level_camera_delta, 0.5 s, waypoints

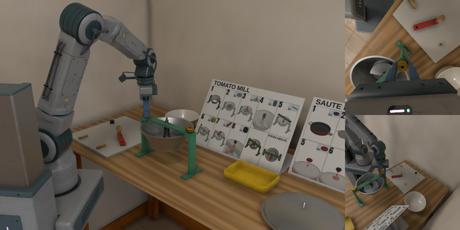R -106 474 1253, 1 100 1, -11 -1 99, 29. Camera 656, 0 36 93, 100 0 0

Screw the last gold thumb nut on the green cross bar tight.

R498498497500637501471
